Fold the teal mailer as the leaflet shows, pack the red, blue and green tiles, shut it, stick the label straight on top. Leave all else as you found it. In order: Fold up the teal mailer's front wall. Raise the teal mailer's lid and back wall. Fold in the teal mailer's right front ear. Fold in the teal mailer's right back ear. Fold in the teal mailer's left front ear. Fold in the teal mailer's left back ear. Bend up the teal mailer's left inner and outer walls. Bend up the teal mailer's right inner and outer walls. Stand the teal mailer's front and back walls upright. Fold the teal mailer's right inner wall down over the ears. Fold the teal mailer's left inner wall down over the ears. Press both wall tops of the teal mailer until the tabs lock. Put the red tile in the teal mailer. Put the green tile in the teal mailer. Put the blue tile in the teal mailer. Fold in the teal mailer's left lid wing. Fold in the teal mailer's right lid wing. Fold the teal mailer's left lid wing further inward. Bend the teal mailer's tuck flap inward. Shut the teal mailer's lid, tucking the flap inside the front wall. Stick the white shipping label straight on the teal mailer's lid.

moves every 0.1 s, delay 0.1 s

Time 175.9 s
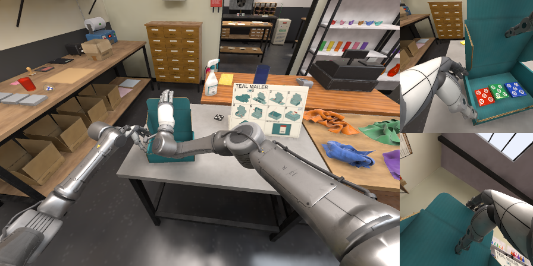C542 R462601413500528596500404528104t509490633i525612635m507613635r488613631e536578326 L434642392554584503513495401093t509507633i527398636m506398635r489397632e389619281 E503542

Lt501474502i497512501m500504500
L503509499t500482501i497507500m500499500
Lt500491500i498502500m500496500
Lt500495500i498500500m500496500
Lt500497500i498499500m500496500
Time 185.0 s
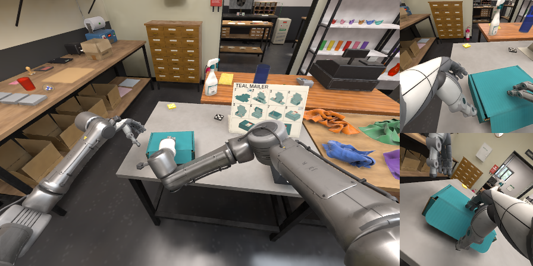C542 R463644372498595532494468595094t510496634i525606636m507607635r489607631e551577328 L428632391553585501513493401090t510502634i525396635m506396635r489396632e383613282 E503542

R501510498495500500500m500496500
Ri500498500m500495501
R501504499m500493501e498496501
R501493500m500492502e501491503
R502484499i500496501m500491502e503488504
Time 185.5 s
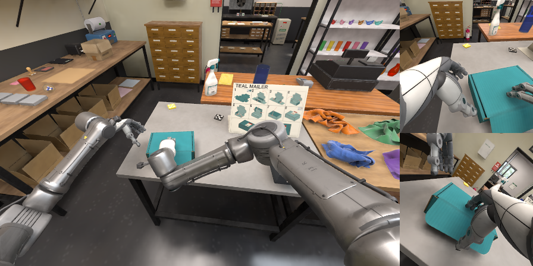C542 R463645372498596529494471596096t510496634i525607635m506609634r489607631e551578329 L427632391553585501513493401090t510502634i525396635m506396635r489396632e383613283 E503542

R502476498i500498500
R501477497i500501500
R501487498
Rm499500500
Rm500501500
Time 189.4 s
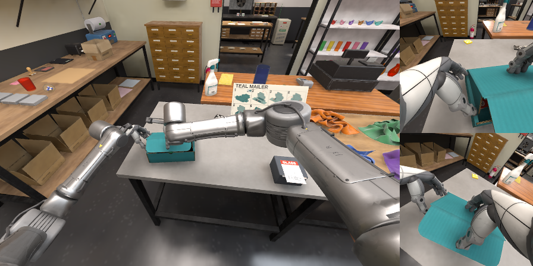C542 R463629384479597493493505600088t510499634i525603635m507602636r489603631e560565333 L433642393553584505519493402087t510501634i526397636m506400635r489396632e390620282 E503542

R499514520 Lt500497500i499502500m500498500
R500512518500500500500m500501499 Li499501500
Rt501506501 Lt500498501
Rt501508501 Lm500499500
Rt501509501m500499501 Li499500500
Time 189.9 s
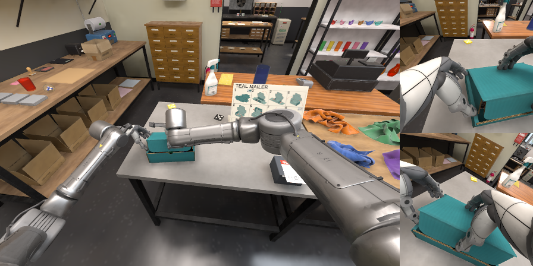C542 R462635392478598498493501600093t509494633i525603635m507603635r489603631e557569332 L433642393553584505519493402089t510502634i526397635m506397635r489396632e390620282 E503542

Rt501509501
Rt501509501 Lt500499500
Rt501509501
Rm499498500
Rt501509501
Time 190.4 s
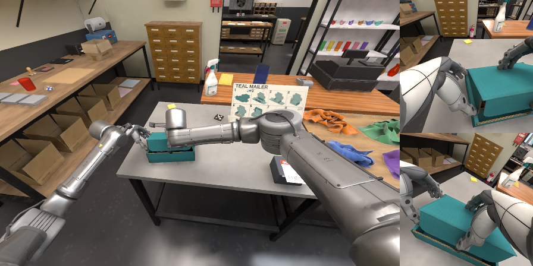C542 R462635392478598498493500600090t510498633i525603635m507604635r489603631e557570332 L433642393553584504519493402089t510502634i525397635m506397635r489396632e390620282 E503542

hold
R501504500503500500500t501507502i500502501m499500501r500502500
R502509499509500501500t501506502i500502500 Lt499500500i499499500m500499500r500499500
R501513498509500501500m499501501e503514496 Lt500501500i499498500m500498500r500498500
R501513498m500501500
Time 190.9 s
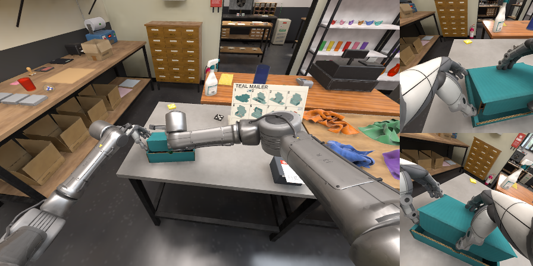C542 R462636392478598501493497600090t510498634i525604636m506604636r489604631e558572331 L433642393553584505519493402089t510502634i525397635m506397635r489396632e390620282 E503542

R501510497500500500500 Lt500502500i499498500
R502506493498500500500 Li500498500
R502505487501500500500m500496501 Lt500503500
R502505480506500501500t500504501i500497501m500496501r500496501 Li499497500
R502505474511500500500t500509501i500493501m500493500r500492501e507514496 Lt500503500i499496500
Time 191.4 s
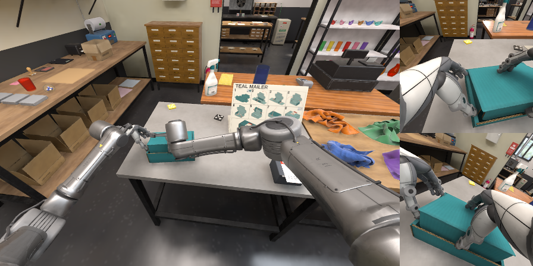C542 R463640389477597510493488599094t510498634i525605635m507611635r489608631e559575330 L433642394553584505519493402090t510502634i525397636m506395635r489394632e390620282 E503542

R501505471514501497500t500514500i500490501m499491500r500498501 Li499496500
R499504470513503491500t500518500i499490501m499491500 L502503498t500502499
R497502470510505485500t499490498i500507499m500499500 L499495497t500502500
R497503477505505485500i500510499 L493483498t500494501i500504501m500502500
R499507486499503490500i501511498 L485468498t500486502i500509501m500504500
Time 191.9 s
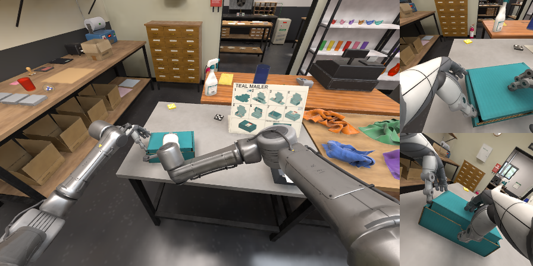C542 R463641376489594532494467594070t512514635i524598636m506602635r489605632e556581328 L433642393553585504519493402094t510504634i524393636m506395635r489394632e389619281 E503542

R501509493495501496500e491498500 L485468498t500479501i500512501m500506500
R501511496493500499500i500502500 L493482498t499505499i500496499m500498500
R501509497494500500500i500498500 Li500493499
Ri500496501m500497501 L501499499
R501495499
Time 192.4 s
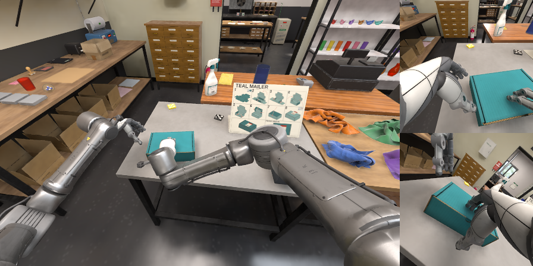C542 R463646372498596527493473596095t510497633i525609635m507607635r489605632e552581327 L428631392553585505519493402080t511494636i525398636m506398635r489394632e385615282 E503542

R501485499m499496501 Lt500501499
R501477500
R501474499m500500499
R501479499m500501500e501487504
R501489499
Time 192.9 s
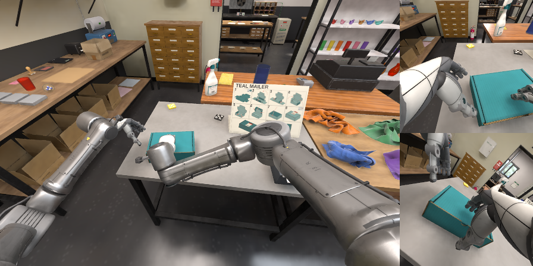C542 R463639372498597526494474596091t510497633i525605636m506604635r489605632e553577328 L428632392553584504519493402092t510503634i524395636m506395635r489394632e385615282 E503542

hold
hold
hold
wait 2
R501498498
hold
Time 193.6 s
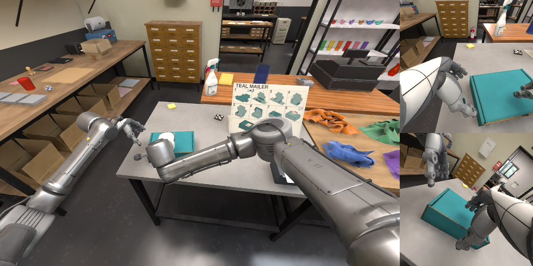C542 R463636372498597526494474596092t510497633i525605636m506605636r489605632e553575329 L428632392553584504519493402092t510503634i524395636m506395635r489394632e385615282 E503542

hold
hold
R519495492502500501500t501505501i500497500m500497500r500498500
R539492486503501501500t501508501i500494500m500494500r500494500e536498502
R555491481505501501500t502511501i500491500m500491500r500491500e551498500
R562492479505501502500t502510500i500490500m500489500r500490500e557499496
